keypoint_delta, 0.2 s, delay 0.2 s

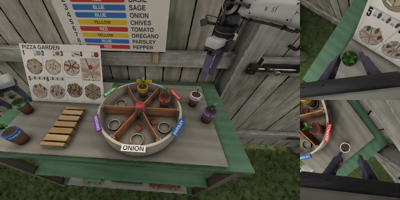R 261 321 468, 0 100 0, 80 0 59, 56. L -642 441 408, -20 94 27, 80 0 59, 69. Base. Head -5 46. Camera 524, 0 72 69, 100 0 0

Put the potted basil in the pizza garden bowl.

R500500500 L500500500468500476533500524
